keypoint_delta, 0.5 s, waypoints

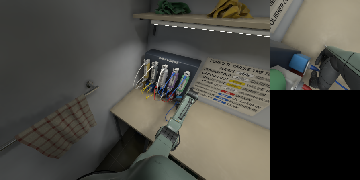R 384 698 563, -36 64 68, 55 73 -40, 12, tips 22 34 129, 23 78 131, 8 53 88, -14 49 78. Base. Head -54 43. Camera 756, 0 68 73, 100 0 0

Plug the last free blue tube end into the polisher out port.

R526488469526524492522513490t500501500i500499500m500500501r500499501 B500500500
